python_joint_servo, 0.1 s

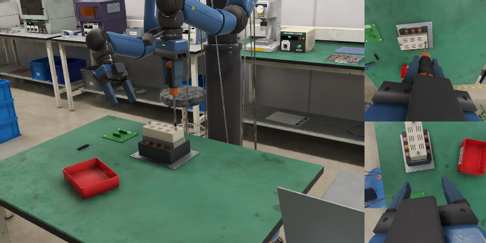R joints 19 5 103 33 -96 -82, 515 -235 163, 32 46 -83, 92 -37 15, 76. L joints -26 39 73 0 -111 168, 594 -37 253, 2 -2 -100, 61 79 0, 31. Torso joints 830. Base. Camera 1668 281 560, -90 -25 -36, -25 97 -5
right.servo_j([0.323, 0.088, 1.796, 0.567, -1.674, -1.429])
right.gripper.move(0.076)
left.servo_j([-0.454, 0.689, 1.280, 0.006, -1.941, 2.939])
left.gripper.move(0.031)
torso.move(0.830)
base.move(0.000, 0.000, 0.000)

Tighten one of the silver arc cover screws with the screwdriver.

right.servo_j([0.322, 0.089, 1.795, 0.567, -1.673, -1.428])
left.servo_j([-0.455, 0.690, 1.254, 0.003, -1.927, 2.738])
left.gripper.move(0.000)
